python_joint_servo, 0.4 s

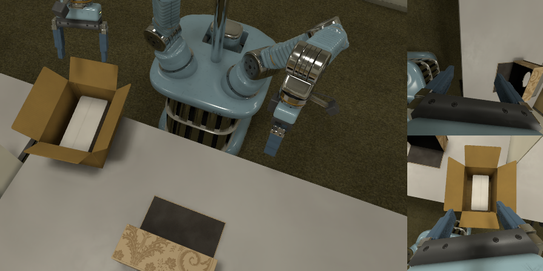R joints 105 -37 65 59 39 98 137, 479 -213 1015, 47 9 -88, 35 -93 10, 94. L joints 49 15 80 65 -43 100 -85, 486 315 942, 32 2 -95, 94 -15 31, 93. Torso joints 248. Camera 907 245 1694, -43 -12 -90, -35 94 4
right.servo_j([1.835, -0.651, 1.127, 1.029, 0.682, 1.716, 2.387])
right.gripper.move(0.094)
left.servo_j([0.854, 0.269, 1.398, 1.143, -0.757, 1.752, -1.477])
left.gripper.move(0.093)
torso.move(0.248)

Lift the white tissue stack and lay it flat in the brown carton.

finish()
